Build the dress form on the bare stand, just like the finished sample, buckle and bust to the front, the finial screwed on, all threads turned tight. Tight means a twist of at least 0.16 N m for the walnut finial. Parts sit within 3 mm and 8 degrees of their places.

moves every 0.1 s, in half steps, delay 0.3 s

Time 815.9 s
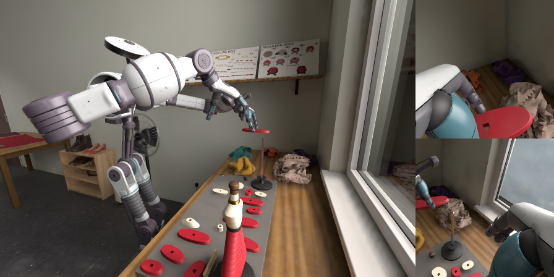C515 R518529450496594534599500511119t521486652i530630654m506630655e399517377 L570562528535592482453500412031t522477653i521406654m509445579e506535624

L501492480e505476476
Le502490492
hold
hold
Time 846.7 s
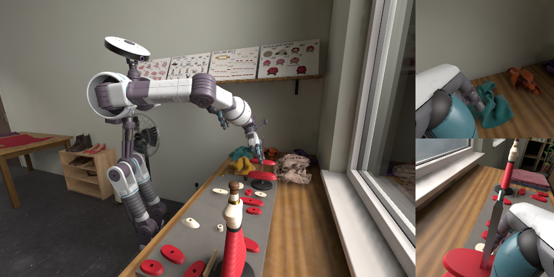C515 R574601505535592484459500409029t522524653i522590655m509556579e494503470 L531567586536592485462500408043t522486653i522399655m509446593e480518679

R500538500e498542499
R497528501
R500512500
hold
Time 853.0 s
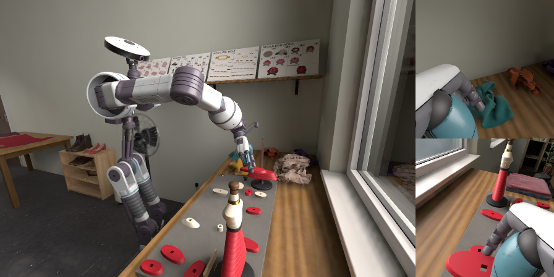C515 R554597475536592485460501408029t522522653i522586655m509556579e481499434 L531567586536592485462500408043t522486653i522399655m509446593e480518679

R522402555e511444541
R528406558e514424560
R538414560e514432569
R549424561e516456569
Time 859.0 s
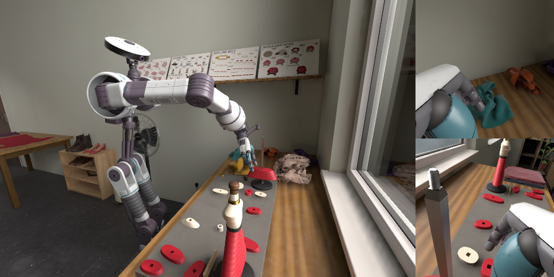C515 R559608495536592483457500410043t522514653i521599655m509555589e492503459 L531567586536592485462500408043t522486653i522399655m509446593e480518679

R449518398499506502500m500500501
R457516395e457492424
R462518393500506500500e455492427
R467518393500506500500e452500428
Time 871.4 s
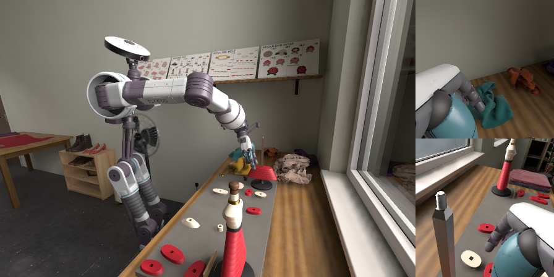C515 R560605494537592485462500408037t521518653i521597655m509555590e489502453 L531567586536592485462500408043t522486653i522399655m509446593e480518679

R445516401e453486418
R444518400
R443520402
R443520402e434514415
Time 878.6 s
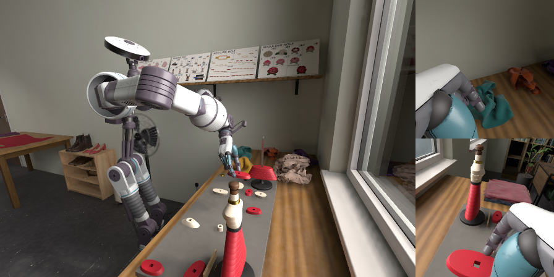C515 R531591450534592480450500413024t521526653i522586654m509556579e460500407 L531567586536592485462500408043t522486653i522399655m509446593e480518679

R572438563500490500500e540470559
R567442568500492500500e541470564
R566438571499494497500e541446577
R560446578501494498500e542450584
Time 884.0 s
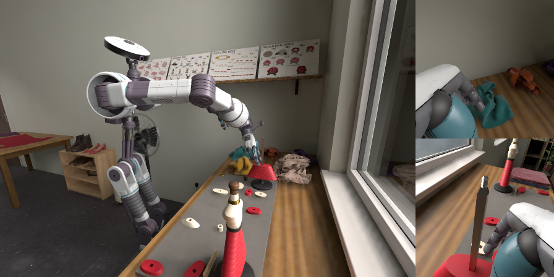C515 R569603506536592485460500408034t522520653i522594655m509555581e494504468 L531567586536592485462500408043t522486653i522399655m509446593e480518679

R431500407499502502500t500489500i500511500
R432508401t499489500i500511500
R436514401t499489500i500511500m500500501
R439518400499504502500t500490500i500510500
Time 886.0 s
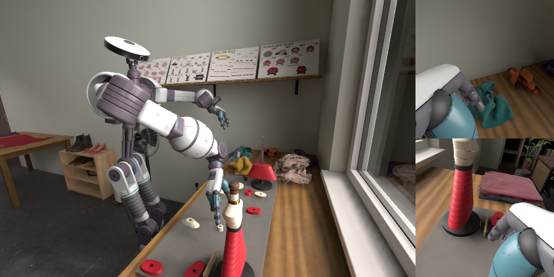C515 R512619411532592479445500416077t521492653i521624655m508554593e438508391 L531567586536592485462500408043t522486653i522399655m509446593e480518679

R431522407e404516465
R433524408500504500500e406516470
R435530409
R448530418499502497500
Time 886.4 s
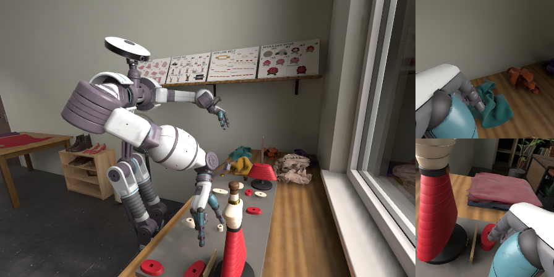C515 R498624392531592477441500419077t521492653i521624655m508554593e420512382 L531567586536592485462500408043t522486653i522399655m509446593e480518679

R460530430
R475526450
R489520468
R497510483
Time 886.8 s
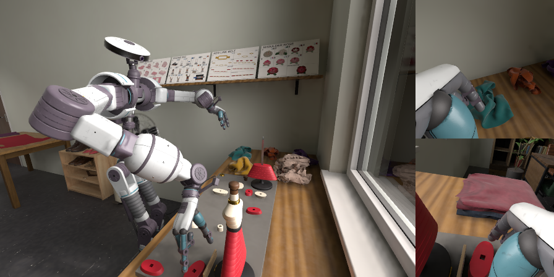C515 R487629376531592477440500420077t521492653i521624655m508554593e402514377 L531567586536592485462500408043t522486653i522399655m509446593e480518679

hold
hold
hold
R500512500
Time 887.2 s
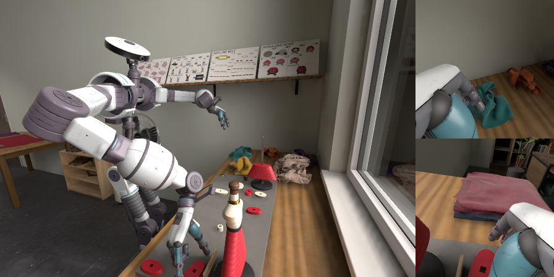C515 R484634368532592477440500420077t521492653i521624655m508554593e399515376 L531567586536592485462500408043t522486653i522399655m509446593e480518679

R500524500
R500526500
R503518499
R502508501
hold
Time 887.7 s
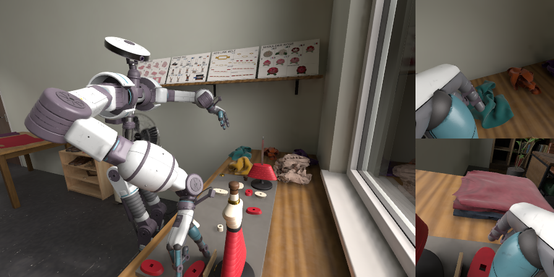C515 R483637368532592476440500420077t521492653i521624655m508554593e400516377 L531567586536592485462500408043t522486653i522399655m509446593e480518679

hold
hold
hold
hold
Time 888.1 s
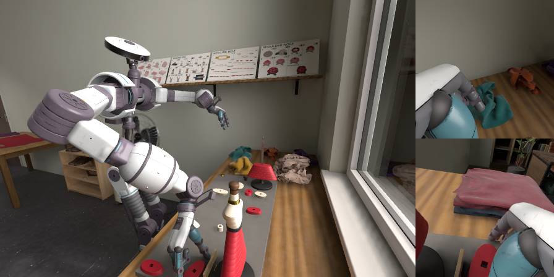C515 R484638368532592477440500420077t522492653i521624655m508554593e401517377 L531567586536592485462500408043t522486653i522399655m509446593e480518679

R501502498
Rt499501500
hold
Rt500501500
hold
Rt500502500
hold
R499504497t500502501
R499506497
Rt500503501
R500504500
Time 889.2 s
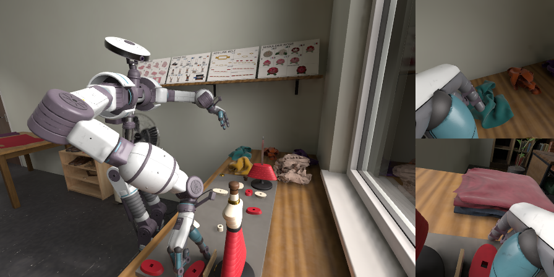C515 R484638368532592477440501420077t521491653i521624654m508554593e401517377 L531567586536592485462500408043t522486653i522399655m509446593e480518679

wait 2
R501502498t499504500i500496500
R501500498t499506500i500495500
Ri500495500
Rt500507500i500495500
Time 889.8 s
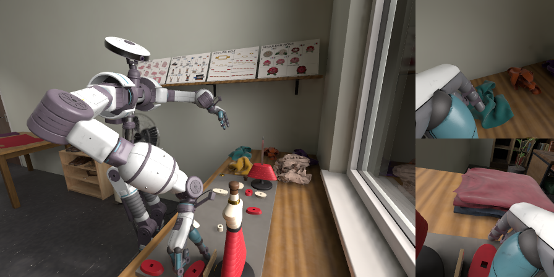C515 R483638368532592477440501420077t522491653i521624655m508554593e401517377 L531567586536592485462500408043t522486653i522399655m509446593e480518679

Rt500507501i500495500
Rt500508501i500499500
Rt499508500
Rt499508500
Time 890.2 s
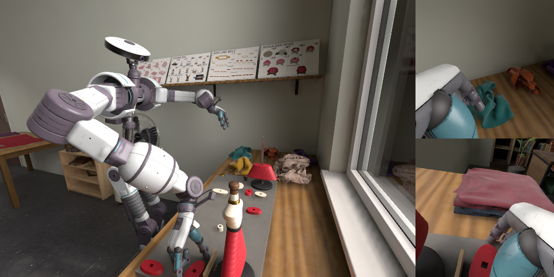C515 R484638368532592477440501420071t522495653i521618654m508554593e401517377 L531567586536592485462500408043t522486653i522399655m509446593e480518679

R500502500t499508500
Rt499509501
Rt499509501
Ri500499500
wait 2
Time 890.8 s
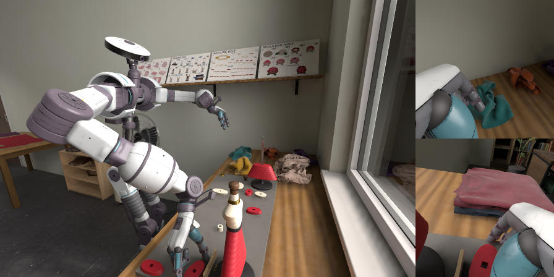C515 R484638368532592477440501420066t522501653i521619654m508554593e400517377 L531567586536592485462500408043t522486653i522399655m509446593e480518679

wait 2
R496502505499498502500
R492502512499496502500t499504501i500495501
R488502521499492502500t499506500i500492501m500500496
R484502528499490502500
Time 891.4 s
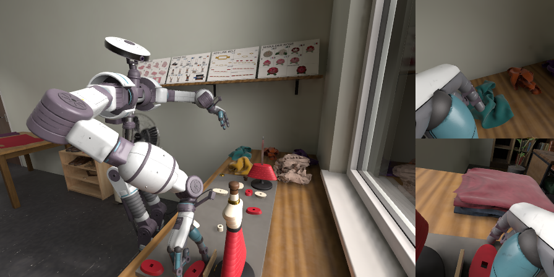C515 R484638368532592477440501420062t523503653i522618654m508554593e400517377 L531567586536592485462500408043t522486653i522399655m509446593e480518679

R479504534499488502500m500500496
R477504540499486502500t498503500i500495500m500500496
R475504543500486500500t497503500i500495500m500500496
R477504544500484500500t497503500i500495500m501500496
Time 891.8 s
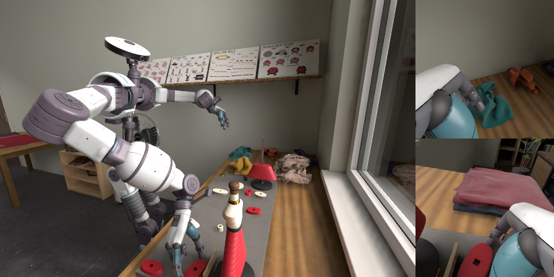C515 R481638372533592479445500417052t524510654i522611655m508554589e398517376 L531567586536592485462500408043t522486653i522399655m509446593e480518679

R477504544500484500500t497504500i500495500m501500496
R478504542500484500500t497503500i500495500
R480504537500488500500t497503500i500495500m500501497
R483504532502490501500t497503499i500495499
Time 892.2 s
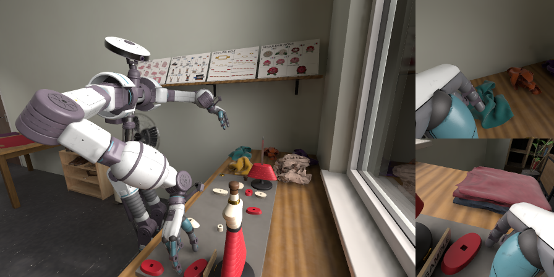C515 R477638381535592482453500412045t525515654i522606655m509554584e395517376 L531567586536592485462500408043t522486653i522399655m509446593e480518679

R486504524501492503500t497503499i500495499
R490504517499492502500t497504499i499494499
R495502511500496500500t497504500i499495500
Rt497504500i500495500
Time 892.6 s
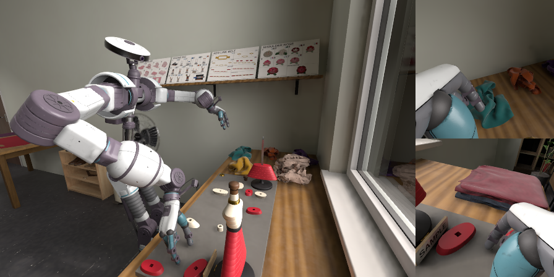C515 R473638388536592485460500408037t524520653i522601655m509555581e392517375 L531567586536592485462500408043t522486653i522399655m509446593e480518679

Rt497504500i500495500
Rt498504500i500495500
Rt498507499i500494499m500500501
R498494499t499513498i501489499
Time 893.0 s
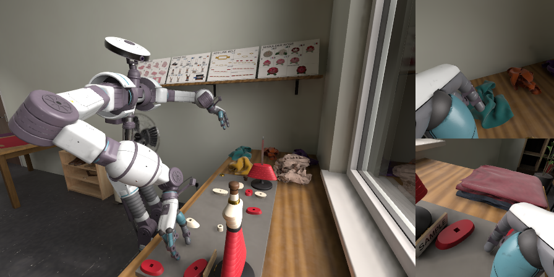C515 R472638390537592485463500407030t524525653i522595654m509555581e391517375 L531567586536592485462500408043t522486653i522399655m509446593e480518679

R500484496502498501500t500517497i502485498m500500499
R507472490t501515497i502487498
R515468483503494499500t499492502i499506502m500500502
R514478485t498491503i499507502m499499513
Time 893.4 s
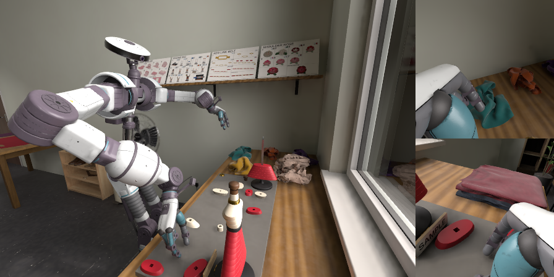C515 R472637390536592485463500407016t522534652i523585653m509555581e391517375 L531567586536592485462500408043t522486653i522399655m509446593e480518679

Rt498495503i499502502
Rt499503501
Rt500506500i500495500
R500500500t500507500i501494500
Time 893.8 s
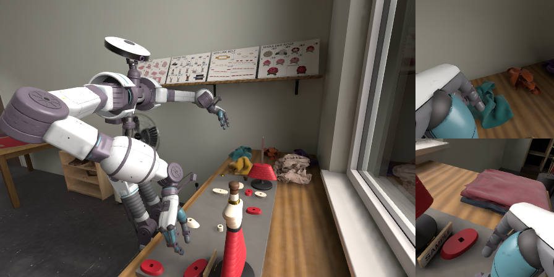C515 R474632387537592488465502406016t522533653i523585655m509554588e385515375 L531567586536592485462500408043t522486653i522399655m509446593e480518679

Ri501494500
Rt500505500i501495500
Rt500505500i500494500
Rt500505500i500495500
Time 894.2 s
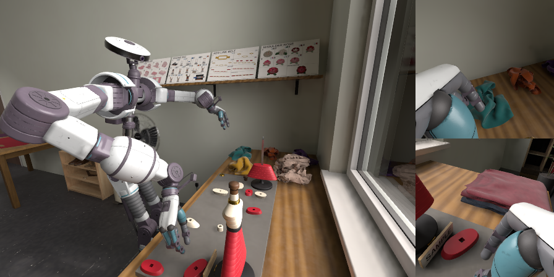C515 R474632387537592488465502406007t521539653i523579655m508554593e385515375 L531567586536592485462500408043t522486653i522399655m509446593e480518679

Rt500505500i501494500
R500500500t500505500i501494500 L500500500
R500492500t500505500i501494500
R500482500t501506498i501494498m500500499
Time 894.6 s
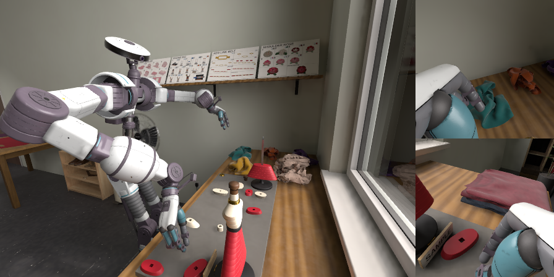C515 R474632387537592488465502406000t521546654i524571655m508554593e385515375 L531567586536592485462500408043t522486653i522399655m509446593e480518679

R504476497502504501500t501513496i502487496m501500496
R507474490502510501500t500508498i501493498
R518480480500518500500t500505499i500495499m500500496
R528488469500524500500t500503499i500497499m500500496
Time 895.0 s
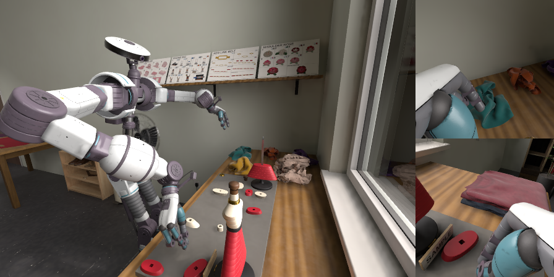C515 R474629387537592488465502406000t522550653i525566655m508554592e384515375 L531567586536592485462500408043t522486653i522399655m509446593e480518679

R537506464500530500500t501502499i501497499m500500498
R539516461500534500500t500500499i501500500m500500501
R535522464500532500500i500501500m500500504
R532520466500528500500m500500504
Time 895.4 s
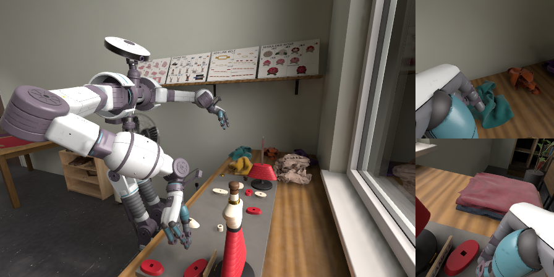C515 R477626383536592485455503411000t521550654i525566655m509555587e386514375 L531567586536592485462500408043t522486653i522399655m509446593e480518679

R524516474500522500500t500504499i500501500m500500503
R516514481500514500500t500504499m500500502
R510508489
R504504495500502500500
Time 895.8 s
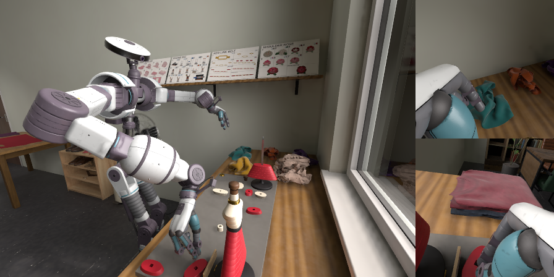C515 R485630374531592477435503424000t521547654i525564655m509554590e398516376 L532567586536592485462500408043t522486653i522399655m509446593e481518679

hold
hold
Rt500503499
hold
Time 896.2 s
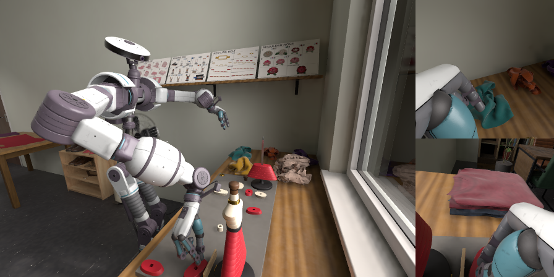C515 R487632372530592476432504427000t521547654i526563655m509554592e402517377 L531567586536592485462500408043t522486653i522399655m509446593e480518679

Ri500502501
hold
Rt500504499i500501500
R497500496t501509497i501494497m500500498
R488504483497500501500t501515495i502487495m500500496e496494498
R478508472496500503500t501508498i501493498
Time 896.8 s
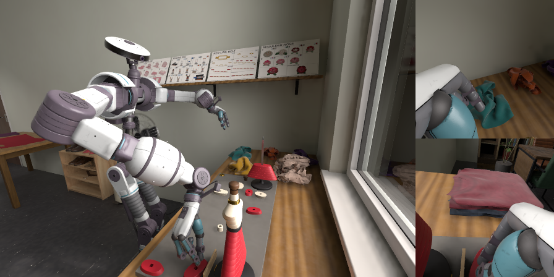C515 R487632372530592476432503427000t521548653i526566656m509554592e402517377 L531567586536592485462500408043t522486653i522399655m509446593e480518679

R482510478496500505500t500502499i500498500m500500496
R491510491496500505500m500500496
R502512501494500504500i500498499
R502512501496500505500
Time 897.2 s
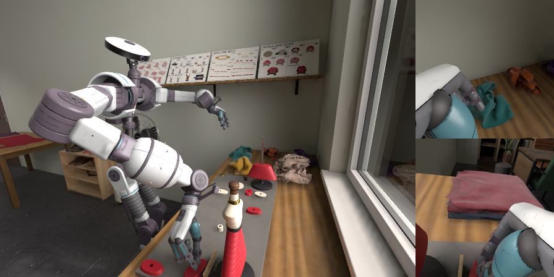C515 R484633369529592474432501427000t521551653i526566655m509554588e401516377 L531567586536592485462500408043t522486653i522399655m509446593e481518679

R502508501496500503500
Rt501506498i501495498m500500501
Rt502513496i502487496m500501500
R500504500t502518494i502482493m500501498
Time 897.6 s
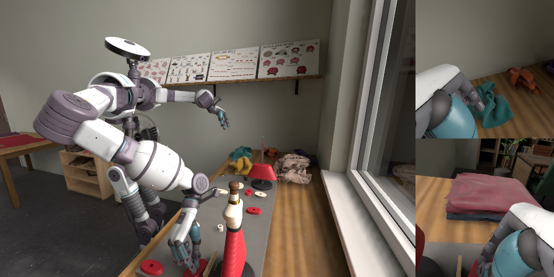C515 R483635368527592471432497427000t521550652i526566655m509554585e404518378 L531567586536592485462500408043t522486653i522399655m509446593e480518679

Rm500500496
R499502506500498500500i502483493m500500496
R498504514502496501500t503517494m500500497
R495502524502494501500t503517494m500501498
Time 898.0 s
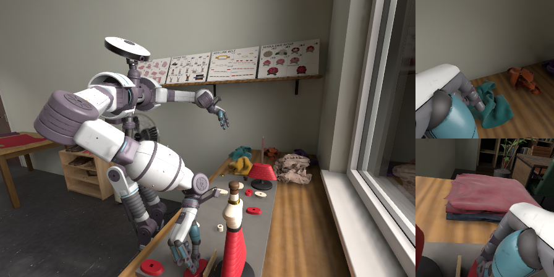C515 R483635368527592471432497427000t520551652i526564655m509555584e404518378 L531567586536592485462500408043t522486653i522399655m509446593e481518679

R493502532500492500500i500482493m500501498
R493502539500490500500t502517494
R490502544500488500500
R491502547500488500500
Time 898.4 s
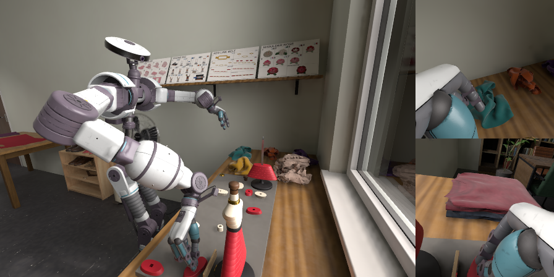C515 R483635371527592472434497425000t522553652i529565655m509556580e404518378 L531567586536592485462500408043t522486653i522399655m509446593e481518679

R490502548500488500500
R490502548502488501500i498482493
R489502550502486501500t501516495
R490502548500486500500t501510497i498487495m500499501e506498501
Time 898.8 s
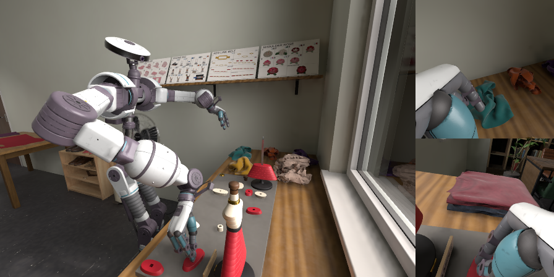C515 R481635380529592473440496420000t522553652i530565656m509556579e403518377 L531567586536592485462500408043t522486653i522399655m509446593e481518679

R489504546500488500500t502503500i500496499m500499504
R493504539502490501500t502500500i500499500m500498508
R495504533502492501500i500500501m500499509
R496504527502492501500m500500508
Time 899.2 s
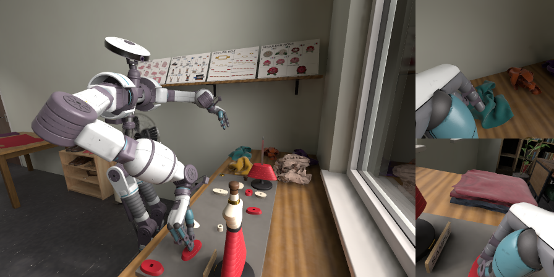C515 R479635390532592476447496415000t519551653i525565655m509556579e403519377 L531567586536592485462500408043t522486653i522399655m509446593e481518679

R497504521t502511497i502487496m500500503
R497504512t503518493i503479492m500500497
Rt503514495i503483494
Rt502509497i502489496m500500496
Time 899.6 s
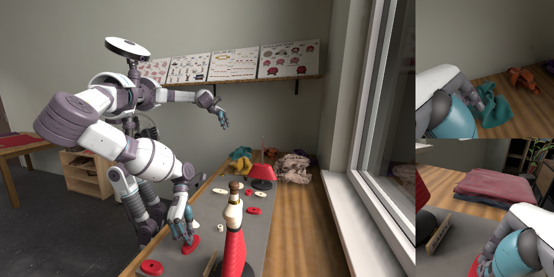C515 R478635396533592478452496412000t520552653i525567655m509554590e404519378 L531567586536592485462500408043t522486653i522399655m509446593e481518679

Rt503512496i503486495m500500497
R499502502i502486495m500500497
R499494502t502501499i500497499m500500501
R499486502t501480501i497517500m500500506
